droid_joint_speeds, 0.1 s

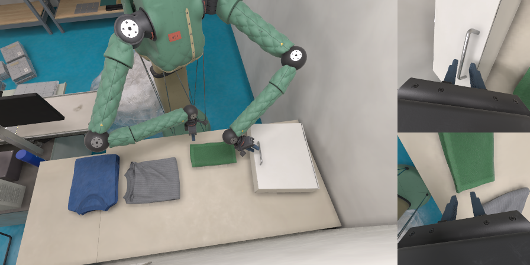R joints 48 50 -91 131 31 -89 23, 485 -174 134, 25 -12 -96, 85 -45 28, 30. L joints 81 18 -118 96 41 -98 55, 781 74 175, 50 58 -64, -36 -53 -76, 27. Torso joints 924. Base. Camera 1005 -439 1313, -40 23 -89, 56 83 -3

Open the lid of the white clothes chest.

[0.00, 0.00, 0.00, 0.00, 0.00, 0.00, 0.00, 0.72, -0.02, 0.03, -0.01, -0.05, -0.03, 0.06, -0.03, 0.75, 0.000, 0.000, 0.000, 0.00]
